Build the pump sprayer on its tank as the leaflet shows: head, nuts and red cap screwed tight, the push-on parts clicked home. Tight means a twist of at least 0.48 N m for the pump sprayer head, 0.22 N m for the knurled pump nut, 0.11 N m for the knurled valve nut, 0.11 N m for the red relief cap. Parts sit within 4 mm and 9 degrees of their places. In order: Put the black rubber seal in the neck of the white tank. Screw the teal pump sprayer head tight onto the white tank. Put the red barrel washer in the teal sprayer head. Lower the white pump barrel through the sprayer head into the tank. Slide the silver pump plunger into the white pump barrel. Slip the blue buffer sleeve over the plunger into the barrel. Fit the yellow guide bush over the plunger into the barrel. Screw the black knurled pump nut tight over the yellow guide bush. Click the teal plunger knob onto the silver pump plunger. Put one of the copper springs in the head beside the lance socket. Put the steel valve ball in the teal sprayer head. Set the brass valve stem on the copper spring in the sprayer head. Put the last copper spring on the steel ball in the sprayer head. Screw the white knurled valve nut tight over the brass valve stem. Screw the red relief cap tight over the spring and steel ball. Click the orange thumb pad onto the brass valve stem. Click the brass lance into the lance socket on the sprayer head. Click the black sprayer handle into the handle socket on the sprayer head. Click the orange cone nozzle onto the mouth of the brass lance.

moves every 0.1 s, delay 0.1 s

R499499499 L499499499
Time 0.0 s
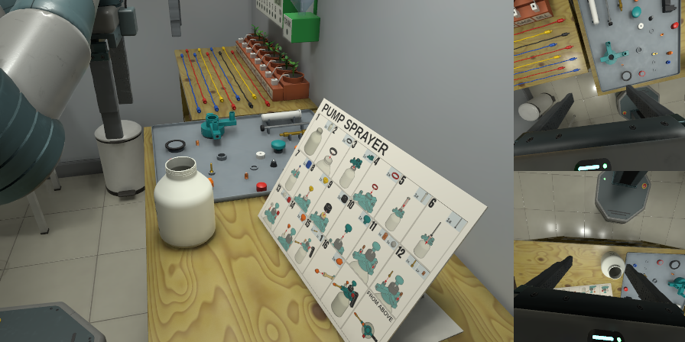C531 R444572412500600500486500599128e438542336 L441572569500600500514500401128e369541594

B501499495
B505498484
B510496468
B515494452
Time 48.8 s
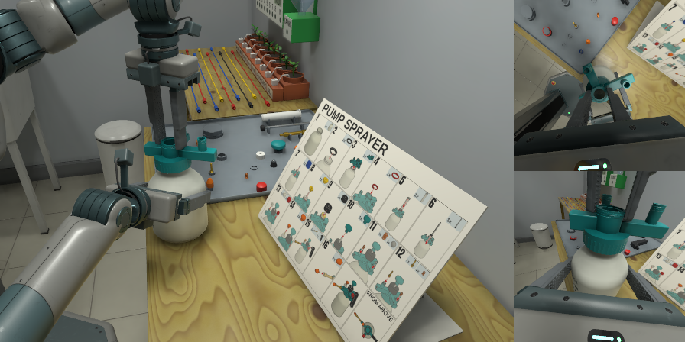C531 R458627442526542587596500471117e405612307 L457598439500600501588500453039e460519522

L499499500500533500500
L499499500500552500500
L499499500500565500500e505514501
L499499500499573500500
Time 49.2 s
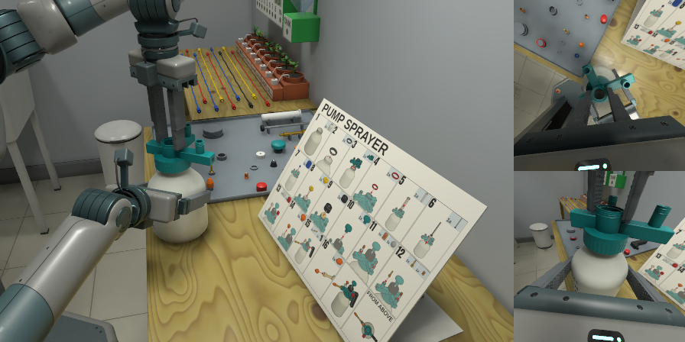C531 R458627442527542587596500471117e405612307 L457598439500600501573501432039e460521523

L499499499500576500500
L499499499500577500500e505514502
L499499499500578500500
L498499499499578500500
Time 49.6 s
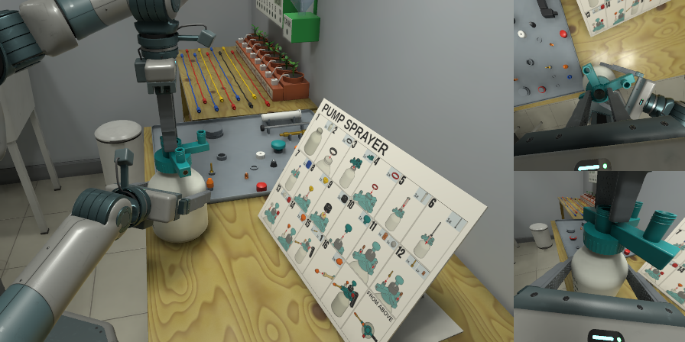C531 R458627442527542587596500470117e405612307 L457598439500600501505501400039e462526523

L498499499499579500500
L499499499499579500500e504515501
L499499499500579500500
L499499499500578500500
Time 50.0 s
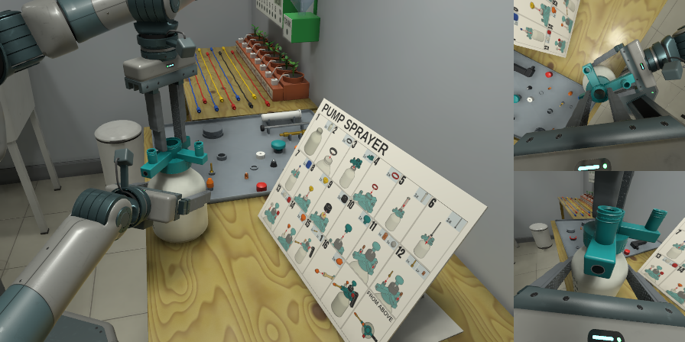C531 R458627442527542587596500470117e405612307 L457598439500600500430501429039e463530523

L498499499500578500500
L498500500500578500500e504515500
L498500500500578500500
L498500500500578500500
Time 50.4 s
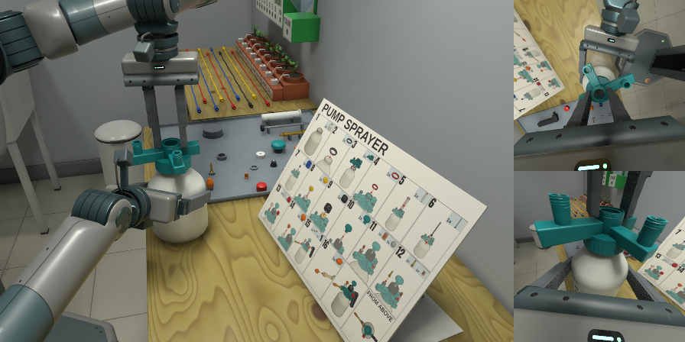C531 R458627442527542587596500470117e405612307 L457598439501600500400501503039e464535523

L498500499500579500500e504515498
L499500499500579500500
L498500499500579500500
L498500500500578500500e503513498
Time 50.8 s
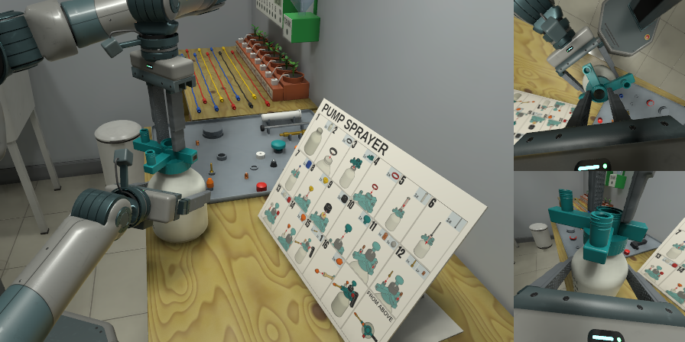C531 R458627442527542587596500470117e405612307 L457598439500600500435500576039e465539523

L498500500500578500500
L498500500500578500500
L498500500500579500500
L498500500500579500500e503514497
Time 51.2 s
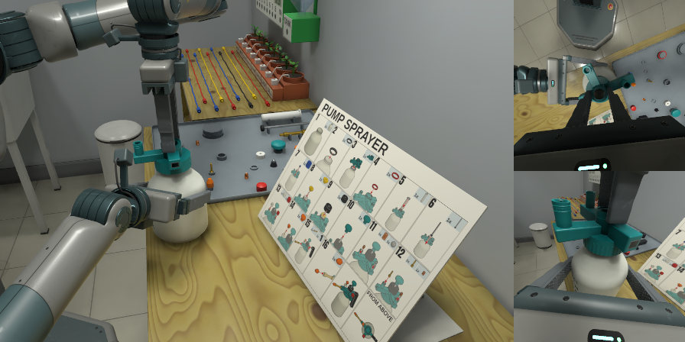C531 R458627442527542587596500470117e405612307 L457598439500600500511500599039e466543522

L498500500500578500500
L498500500500572500500
L498500500500562500500
L499500500500543500500e501505497
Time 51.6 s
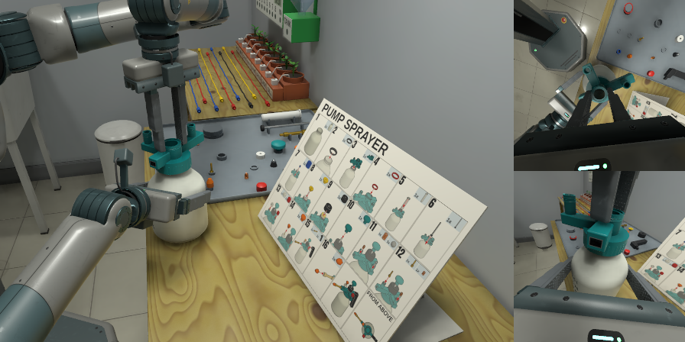C531 R458627442527542587596500470117e405612307 L457598439500600500580500560039e467547521

hold
L499499500500511500500
hold
L498499500
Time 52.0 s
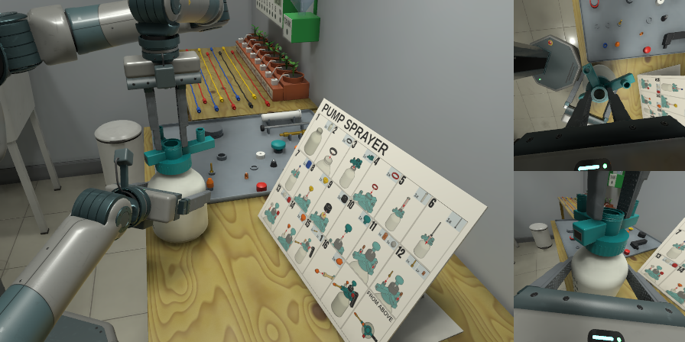C531 R458627442527542587596500470117e406613307 L457598439500600500596500527039e467548521

hold
L498499500500500500515
hold
hold
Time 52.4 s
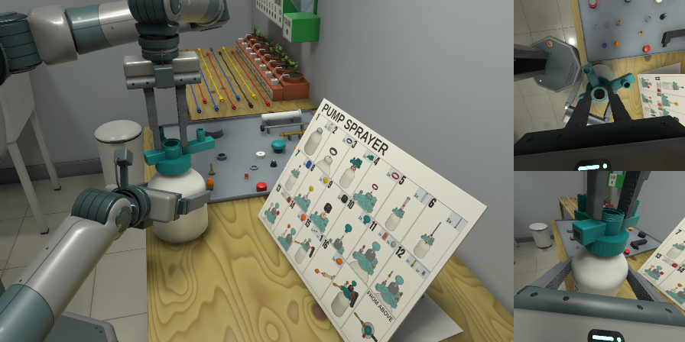C531 R458627442527542587596500470117e406613307 L457598439500600500597500526052e467548521

hold
L499499499500497500500
L499499499500484500500
L499499500500468499500
L499499500501449499500
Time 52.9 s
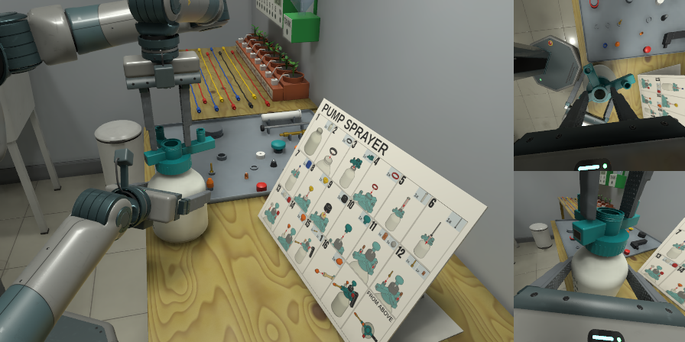C531 R458627442527542587596500470117e406613307 L456598439499600500596501530054e467547521

L499499500501436500500
L499499499500428500500e498488501
L499499499500424500500
L499499500500423500500
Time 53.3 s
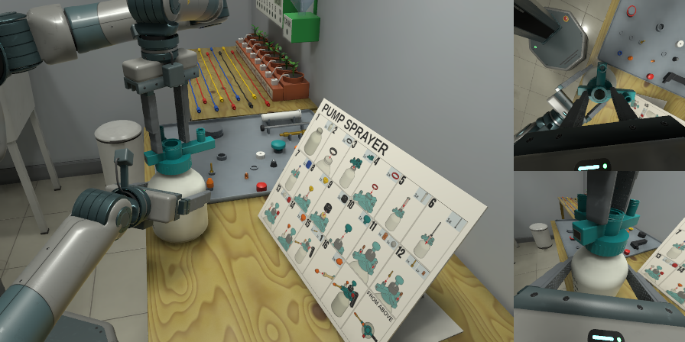C531 R458627442527542587596500470117e406613307 L457598439500600500563500578054e467545521

L499498500500423500500
L499499500500423500500e497488502
L499499500500423500500
L499499500500422500500
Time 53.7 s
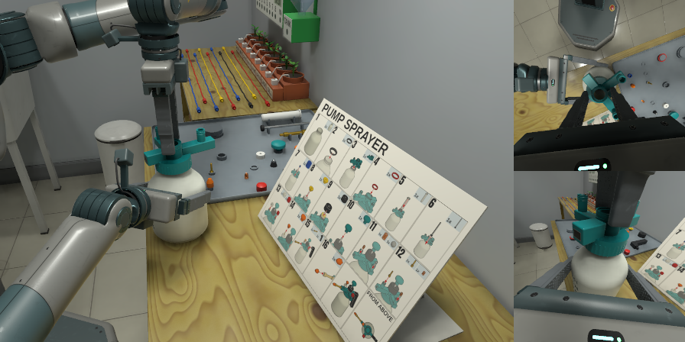C531 R458627442527542587596500471117e405612307 L457598439500600500487500599054e466542522

L498499500500423500500
L499499500500429500500e497488501
L499499499500439500537
L499499499500457500500
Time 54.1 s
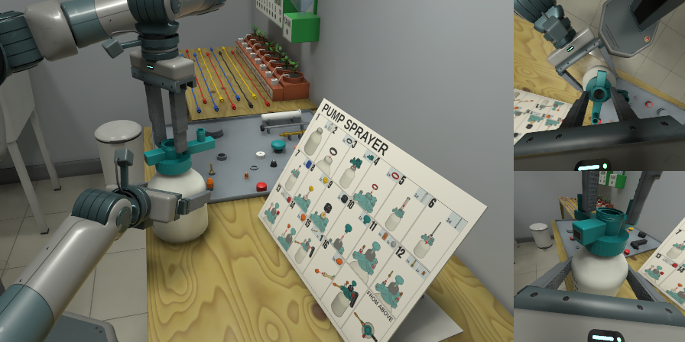C531 R458627442527542587596500471117e405612307 L456598439500600500420500559054e465538523

hold
hold
L499500500
L499504500
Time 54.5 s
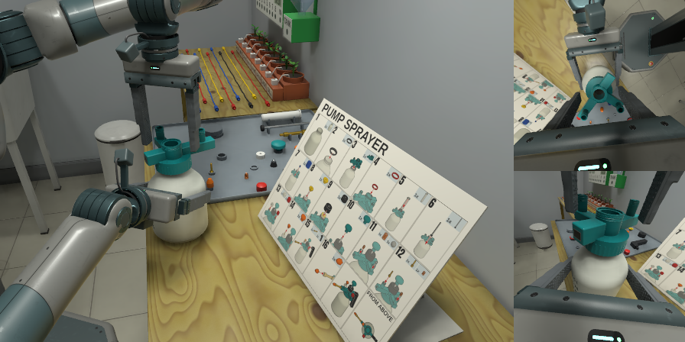C531 R458627442527542587596500471117e405612307 L456598439500600500404500526091e465536523

L499509500
L499516500
L499521500
L499522500
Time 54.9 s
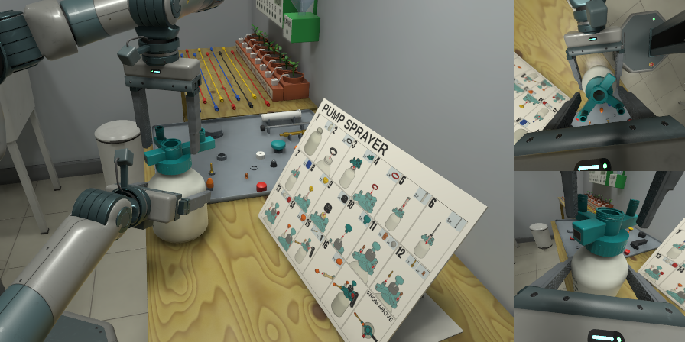C531 R458627442527542587596500471117e405612307 L457601439500600500403500526091e465537523

L499518500
L498512499
L499507499
hold
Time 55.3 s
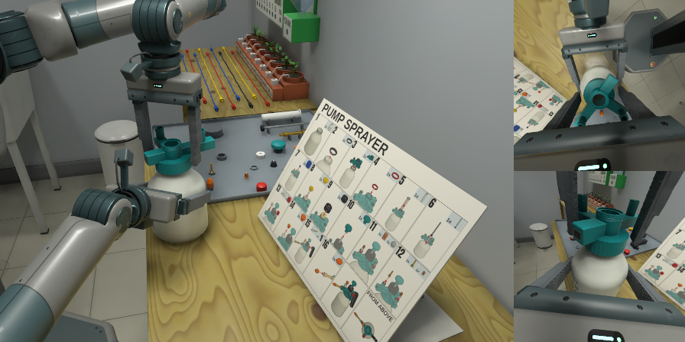C531 R458627442527542587596500471117e405612307 L457607439500600500403500526091e466541523

L499501500500500500460
L499500500500500500460
L499499500500500500460
L498499500500500500490
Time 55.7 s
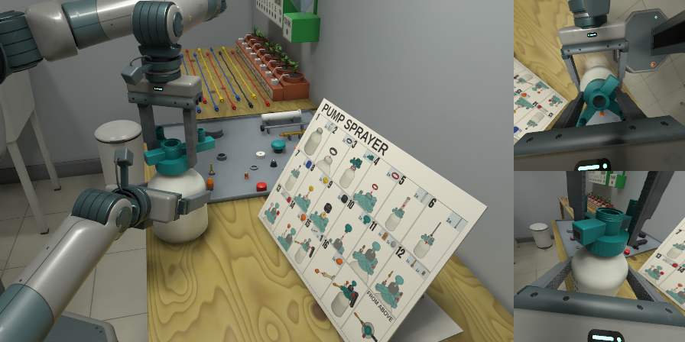C531 R458627442527542587596500471117e405612307 L457608439500600500403500526072e466541523

L498499500500501500490
L498499500500506500490
L498499500500512500500
L498499500500518500500
L498499500500520500500
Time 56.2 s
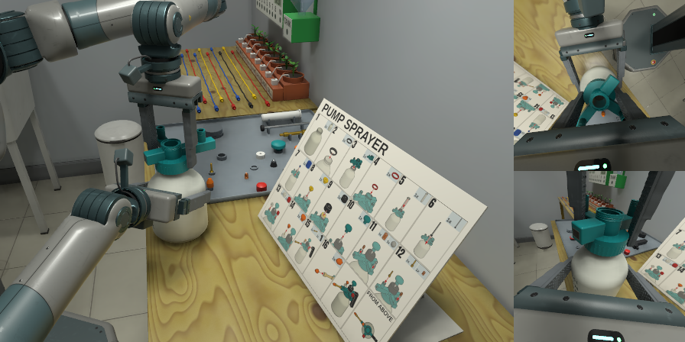C531 R458627442527542587596500471117e405612307 L457608439500600500405500532072e466542523

L499499500500515500500
hold
L499499500500504500500
hold
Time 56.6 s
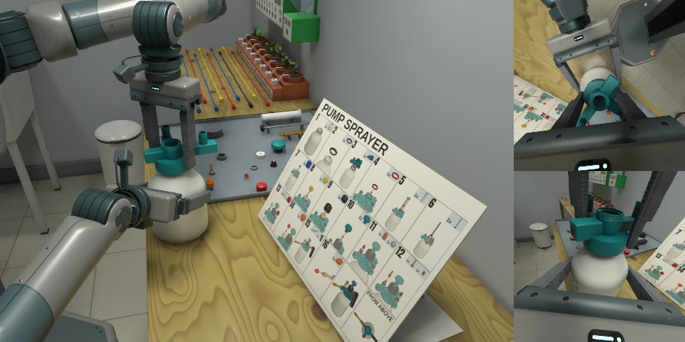C531 R458627442527542587596500470117e405612307 L457608439500600500411500546072e466542523

hold
hold
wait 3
L498499500500509500500e500499497
L498499500500518500500
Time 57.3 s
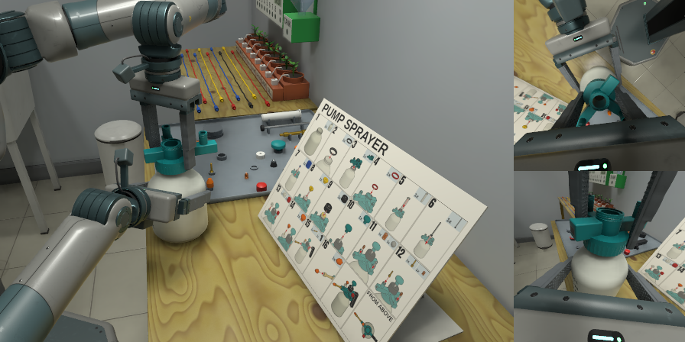C531 R458627442527542587596500470117e405612307 L457608439500600500412500547072e466543523

L498499500500524500500
L498499500500526500500
L499499500500525500500
L499499500500523500500
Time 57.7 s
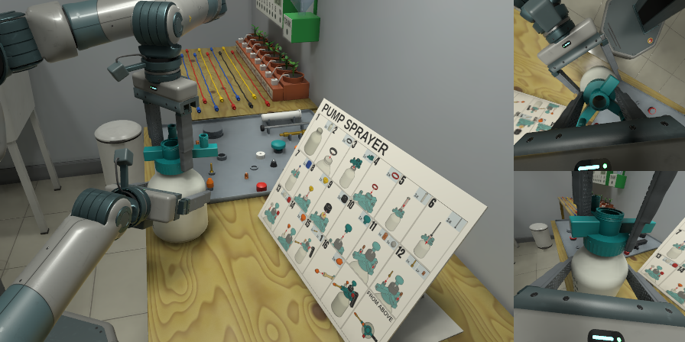C531 R458627442527542587596500470117e405612307 L457608439500600500425500566072e466543523

L499500500500520500500
L499499500500518500500
L499499500500517500500
L499499500500517500500
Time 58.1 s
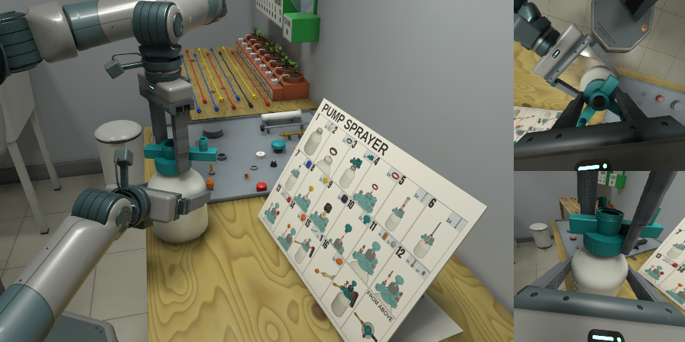C531 R458627442527542587596500470117e405612307 L457608439499600500441500580072e466544523

L499499500500517500500e500499498
L498499499500517500500
R499499500500500500500 L499499500500498500500
hold
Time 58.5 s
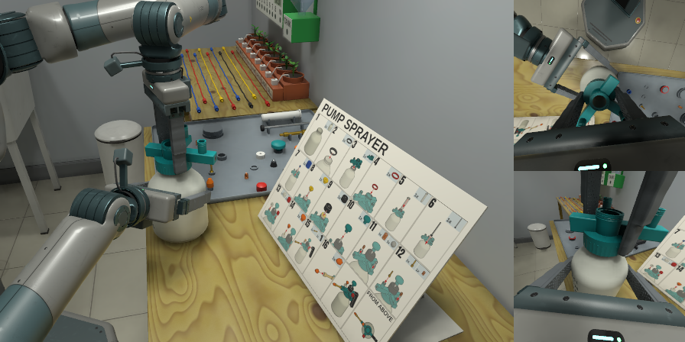C531 R458627442528542586595500469117e405613308 L457608439499600500453500588072e466544523

hold
hold
hold
L499499499500500500500
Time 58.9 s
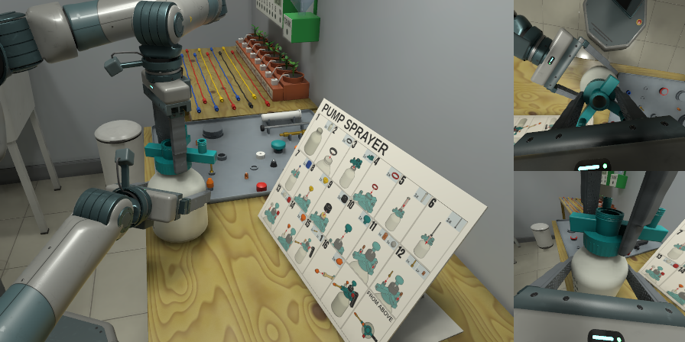C531 R458627442526542587596501471117e406612307 L457608439499600500449500586072e466544523

L499499499500504500500
L499499499500507500500
L499499499500508500500
L498499500500508500500
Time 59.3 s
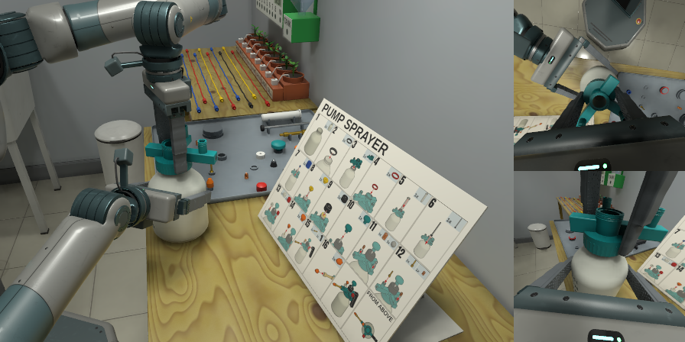C531 R458627442528542586595500469117e405613308 L457608439499600500451500587072e466544523

L498499500500506500500
hold
hold
hold
L498499500500503500518
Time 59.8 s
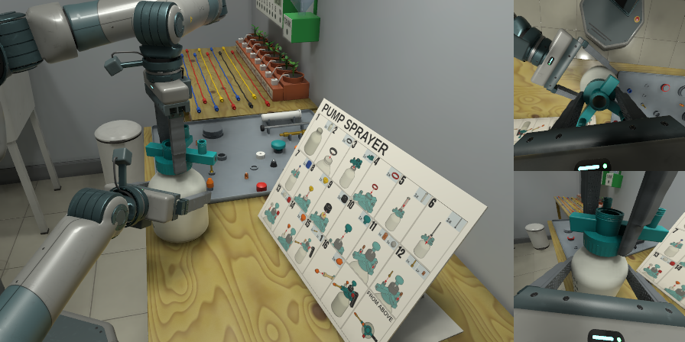C531 R458627442530542586594500467117e405614308 L457608439499600500454500589072e466544523

hold
hold
hold
hold
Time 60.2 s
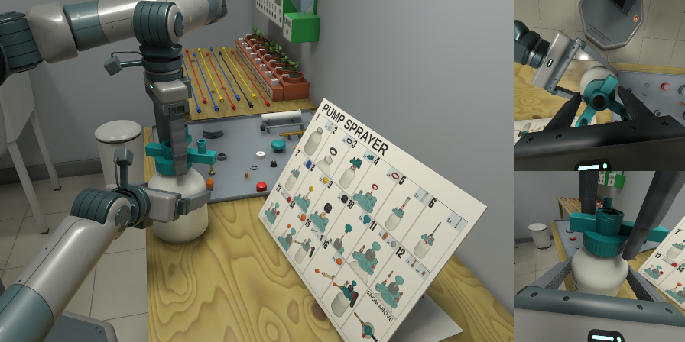C531 R458627442527542587595500470117e405613308 L457608439499600500456500590090e466544523

hold
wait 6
L499489499
L499476499
L499457499
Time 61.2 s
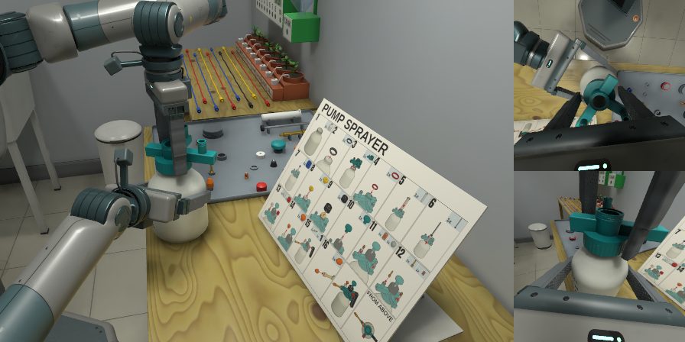C531 R458627442527542587595500470117e405613308 L457608439499600500457500590090e466544523

L498444502500499500496
L495439515500495500500
L492444532500491500493
L489462551500486500500
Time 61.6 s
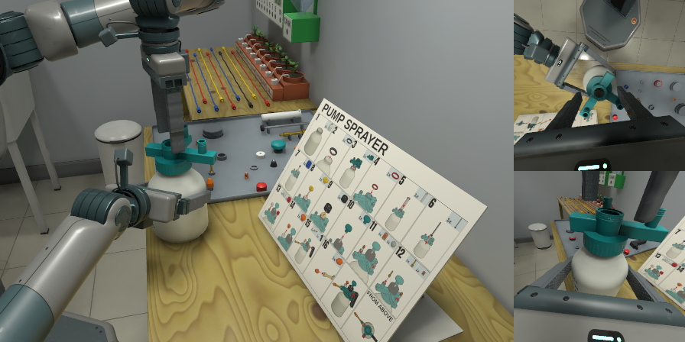C531 R458627442527542587595500470117e405613308 L457593440499600500456500590086e464537523

L486481565501482500493
L484500572501479500500e457510568
L483511574501478500493
L483518574501478500500
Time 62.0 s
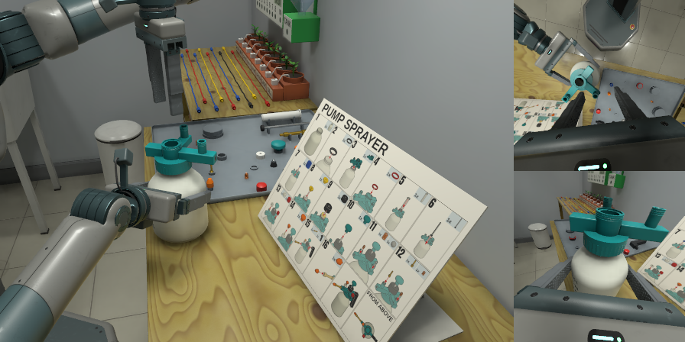C531 R458627442528542587595500469117e405613308 L453585457500600499441500581072e455534540

L483522574501478500494
L483526572501479500500
L484530569501480500495
L485536563501482500500
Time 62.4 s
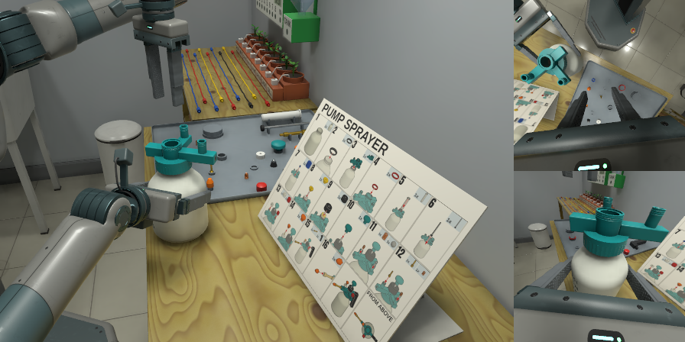C531 R458627442528542587595500469117e405613307 L449591480500600499424500565059e437543561

L486542557501483500497
L488547550501485500500
L489552542501487500500
L491556534501490500500
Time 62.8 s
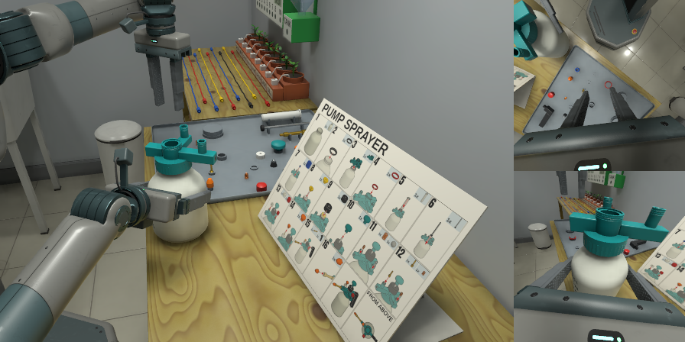C531 R458627442528542587595500469117e405613307 L445603498500600500413500550051e416553576

L493558526501493500500
L495559518500495499500
L496558512500497499497
L497549507500498499497
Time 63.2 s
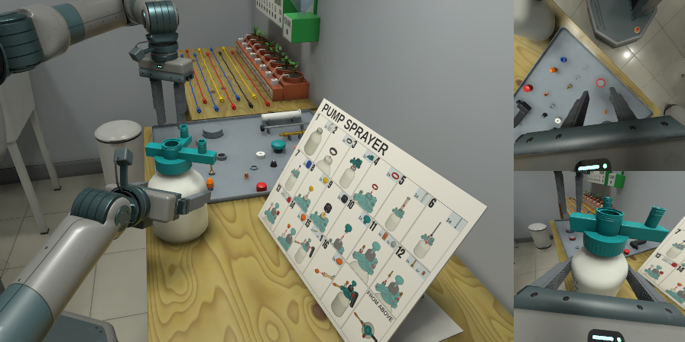C531 R458627442528542587595500469117e405613307 L443621507499600500409499542051e403558582

L497538503
L498523501
L499512499
hold
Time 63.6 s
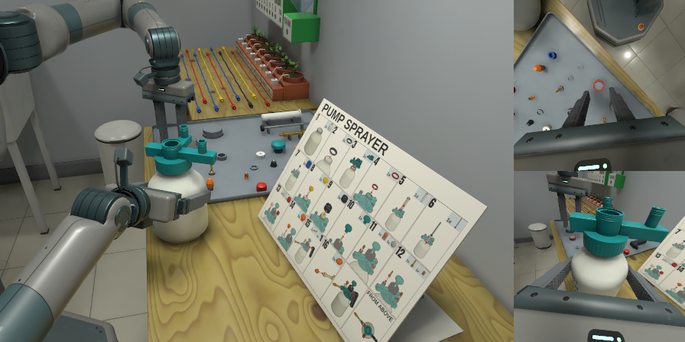C531 R458627442528542587595500470117e405613307 L443635509500600500408500540048e401559583

hold
hold
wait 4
L499505500
L500512500
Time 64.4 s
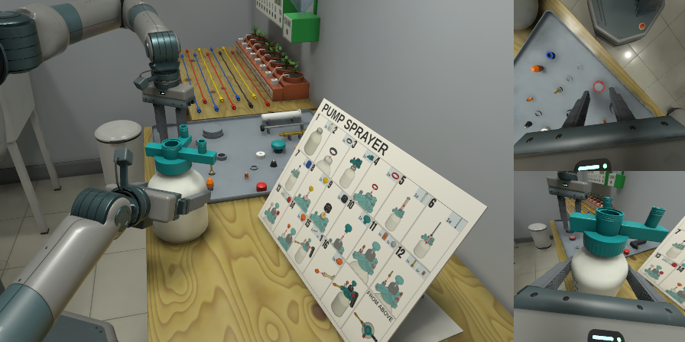C531 R458627442528542587595500470117e405613307 L443636509500600500408500540048e401559582

L500518500
L500521500
L499520500
L499518500
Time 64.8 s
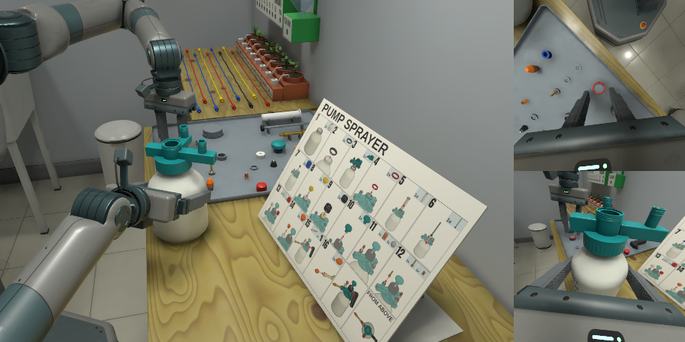C531 R458627442528542587595500470117e405613307 L443642509500600500408500540048e402559582

L499512500
hold
hold
L499500499
